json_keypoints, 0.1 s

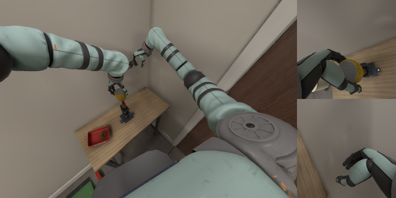R 628 -241 1080, 0 0 -100, 78 62 0, 30, tips 12 18 105, 18 60 105, 4 60 106. L 480 -67 1041, -22 -22 -95, -68 -66 31, 66, tips 13 0 105, 18 -79 105, 3 -79 105. Base. Camera 92 -36 1445, 55 -29 -78, -44 -90 2
{"right": {"points": [628.2, -240.4, 1200.1, 608.4, -256.1, 1080.2, 647.4, -225.1, 1080.0], "thumb": [12.5, 17.9, 104.8], "index": [17.6, 60.5, 105.2], "middle": [3.5, 60.2, 105.6]}, "left": {"points": [505.8, -40.6, 1155.3, 450.2, -95.5, 1054.5, 508.9, -38.4, 1027.8], "thumb": [12.9, -0.2, 104.6], "index": [17.7, -78.9, 105.1], "middle": [3.4, -78.9, 105.3]}, "base": [0.0, 0.0, 0.000]}

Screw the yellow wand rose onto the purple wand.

{"right": {"points": [627.8, -240.8, 1200.2, 608.0, -256.5, 1080.3, 647.0, -225.5, 1080.1], "thumb": [12.6, 17.6, 104.8], "index": [17.6, 60.6, 105.5], "middle": [3.6, 60.3, 105.6]}, "left": {"points": [505.6, -41.0, 1155.4, 450.3, -95.2, 1054.4, 508.1, -39.3, 1028.2], "thumb": [12.9, -1.2, 104.6], "index": [17.7, -76.8, 105.1], "middle": [3.4, -77.3, 105.3]}, "base": [0.1, -0.1, 0.000]}
